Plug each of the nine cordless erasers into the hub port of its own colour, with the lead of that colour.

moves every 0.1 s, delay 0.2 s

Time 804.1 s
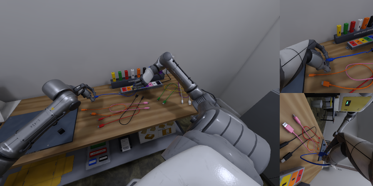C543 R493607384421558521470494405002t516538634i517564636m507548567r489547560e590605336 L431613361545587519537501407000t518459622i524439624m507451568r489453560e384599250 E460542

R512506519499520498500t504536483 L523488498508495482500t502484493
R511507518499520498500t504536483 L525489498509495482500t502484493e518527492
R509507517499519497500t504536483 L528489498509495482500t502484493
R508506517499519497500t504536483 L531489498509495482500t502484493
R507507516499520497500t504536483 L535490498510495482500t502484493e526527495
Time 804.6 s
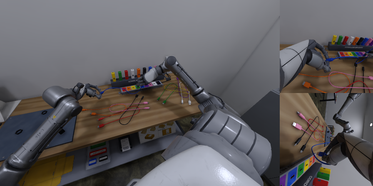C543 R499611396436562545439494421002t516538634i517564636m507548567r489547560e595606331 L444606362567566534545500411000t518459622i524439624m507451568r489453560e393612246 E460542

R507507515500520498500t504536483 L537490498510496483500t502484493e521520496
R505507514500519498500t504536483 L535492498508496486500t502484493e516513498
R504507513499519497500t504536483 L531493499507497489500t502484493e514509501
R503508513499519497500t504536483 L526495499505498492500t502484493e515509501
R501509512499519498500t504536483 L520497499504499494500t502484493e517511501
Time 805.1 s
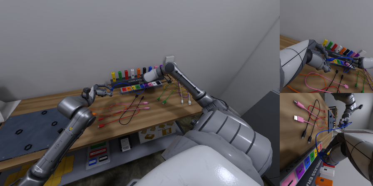C543 R503615405454565560418496443002t516538634i517564636m507548567r489547560e598607327 L460601362577542547552500414000t518459622i524439624m507451568r489453560e403622244 E460542

R500508509500516498500t504536483 L511498498t502484493
R499507506500513498500t504536483 Lt502484493
R499506505500509499500t504536483 L499499499500500499500t502484493
R498506504500505499500t504536483 L499499499t502484493
R499504503t504536483 Lt502484493
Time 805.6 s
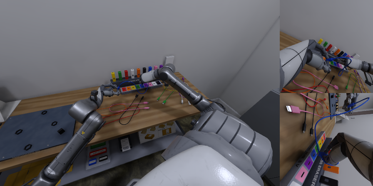C543 R504619411475568569405498468002t516538634i517564636m507548567r489547560e595612326 L467600362579535550553501415000t518459622i524439624m507451568r489453560e407625244 E460542

Rt504536483 Lt502484493
Rt504536483 Lt502484493
Rt504536483 Lt502484493
R500498498500501500500t504536483 Lt502484493
R499499500t504536483 Lt502484493
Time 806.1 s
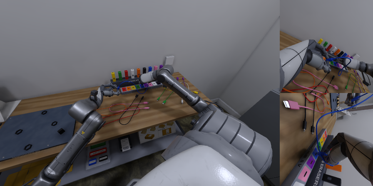C543 R504621412478568570405499470002t516538634i517564636m507548567r489547560e594613326 L467600362580534550553500415000t518459622i524439624m507451568r489453560e407625244 E460542

R499501502500501501500t504536483 Lt502484493
R499502501t504536483 Lt502484493
R500503499t504536483 Lt502484493
R500502499t504536483 Lt502484493
R500502499t504536483 Lt502484493
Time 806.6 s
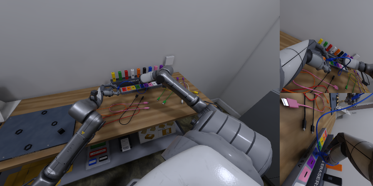C543 R504622413478568570404498471002t516538634i517564636m507548567r489547560e593614325 L467600362580534550553500415000t518459622i524439624m507451568r489453560e407625244 E460542

R500503499t504536483 Lt502484493
R500504499t504536483 Lt502484493
Rt504536483 Lt502484493
Rt504536483 Lt502484493
Rt504536483 Lt502484493
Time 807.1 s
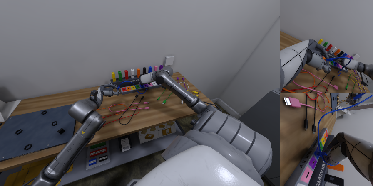C543 R504624413478568570404498471002t516538634i517564636m507548567r489547560e593614325 L467600363580534550553500415000t518459622i524439624m507451568r489453560e407625244 E460542

Rt504536483 Lt502484493
Rt504536483 Lt502484493
R500503498500501498500t504536483 Lt502484493
R499504498500502497500t504536483 Lt502484493
R499506499500501497500t505536483 Lt502484493
R500508499t505536483 Lt502484493
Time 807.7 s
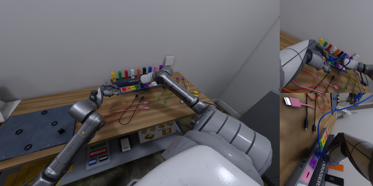C543 R504624413479568571404500472002t516538634i517564636m507548567r489547560e593614325 L467600363580534550553500415000t518459622i524439624m507451568r489453560e407625245 E460542

R501509499t505536483 Lt502484493
R501510499t505536483 Lt502484493
R501510500t505536483 Lt502484493
R501510500t505536483 Lt502484493
Rt505536483 Lt502484493
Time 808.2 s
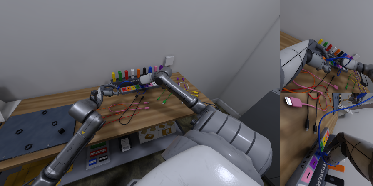C543 R504625413480567571404501472002t516538634i517564636m507548567r489547560e593615326 L467600363580534550553500415000t518459622i524439624m507451568r489453560e408625245 E460542

Rt505536483 Lt502484493
R501504498t505536483 Lt502484493
R500502499t505536483 Lt502484493
Rt505536483 Lt502484493
Rt505536483 Lt502484493
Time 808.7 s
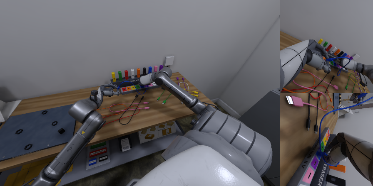C543 R504625413480568571404501472002t516538634i517564636m507548567r489547560e593615326 L467600363580534550553500415000t518459622i524439624m507451568r489453560e408625245 E460542

Rt505536483 Lt502484493
Rt505536483 Lt502484493
R501502498t504536484 Lt502484493
R501500498t503526489i505472487m500500502r500499502 Lt502484493
R501498497t500508497i501492496m500499507r500497507 L500499500t502484493
R501497497t499494500i499506499m500497509r500499507 L500499501t502484493
R501497496t499492500i499508499m500499509r500498508 L500498500501499500500t502484493
R501495494t499492500i499508500 L500498499t502484493
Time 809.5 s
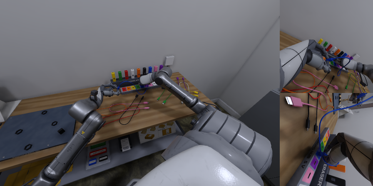C543 R504625413481568570404501473004t516536634i517565635m507547572r489545565e593614325 L467600363580534550553500415000t518459622i524439624m507451568r489453560e408624244 E460542

R501492492t499496500i499504500 Lt502484493
R500487487m499500502r500500501 L500499500500500500500t502484493
R499483480t500501500i500499500 Lt502484493
R497475468500499501500 Lt502484493
R494468460500497502500 Lt502484493
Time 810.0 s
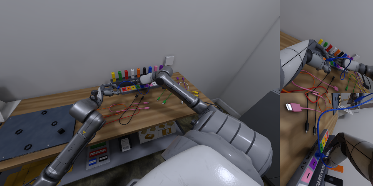C543 R504621409481568571404501473015t515529634i516572635m507547580r489544571e595613324 L467600363579534551554500416000t518459622i524439624m507451568r489453560e408625245 E460542

R491464456499494504500 Lt502484493
R489465455498492506500e508495497 Lt502484493
R487467455498489507500e506496497 Lt502484493
R485468456498488508500 Lt502484493
R482468457498487509500 Lt502484493
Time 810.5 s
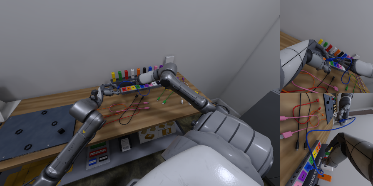C543 R499604386469567567407494463013t515530634i516572635m506546580r489544571e600611321 L467600364579534551554500416000t518459622i524439624m507451568r489453560e408625245 E460542

R479470458497485510500 L500499498t502484493
R477474461497484510500e494501506 Lt502484493
R476478465497483511500e489505507 Lt502484493
R474485472497483511500 Lt502484493
R472491480497484511500 Lt502484493
